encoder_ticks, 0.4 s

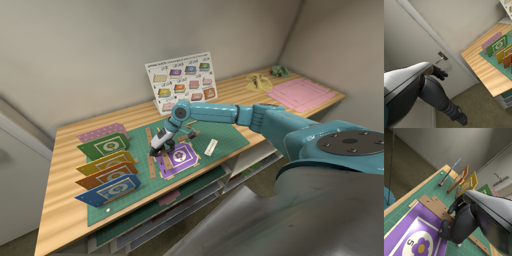R joints 54 44 -62 98 83 -60 -36, 452 -144 60, -3 1 -100, 23 97 0, 10, tips 18 29 107, 18 64 108, 6 44 63. L joints 0 88 51 121 93 -98 30, 360 417 413, 0 0 -100, -100 0 0, 96, tips 15 12 123, 21 -106 124, 4 -106 125. Torso joints 337. Base. Head -37 47. Camera 121 -48 572, 54 -41 -73, -60 -80 0
2658,2554,1342,3163,2998,1368,1636,10,18,29,107,18,64,108,6,44,63,2048,3047,2626,3424,3102,938,2384,96,15,12,123,21,-106,124,4,-106,125,337,0,0,2048,1628,2583

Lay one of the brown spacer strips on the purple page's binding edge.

2668,2502,1329,3123,3001,1353,1596,0,18,37,103,19,55,104,6,44,63,2048,3046,2626,3425,3103,937,2384,96,15,12,123,21,-106,124,4,-106,125,337,0,0,2048,1628,2583
